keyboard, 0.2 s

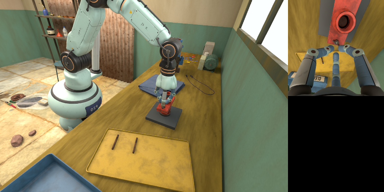R 111 379 524, 1 100 0, 75 0 -66, 13, tips 0 -15 146, 13 8 147, -13 7 146. Base. Camera 526, 2 55 83, 100 -4 0

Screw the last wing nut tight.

> d2 f2 q8
